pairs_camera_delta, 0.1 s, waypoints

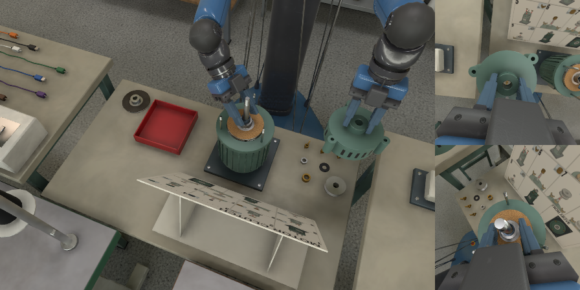R 74 -77 844, 46 79 41, -74 60 -32, 42. L 311 -49 714, -8 69 72, -91 -35 23, 39. Base. Camera 914, -3 -50 -86

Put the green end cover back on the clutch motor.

R: position x=-1 y=-18 z=-28 | L: position x=-35 y=-30 z=-25 rotation rx=-0.2 ry=-0.2 rz=-0.1 grip=-10 | base forward=+0 left=+0 turn_left=+0.0
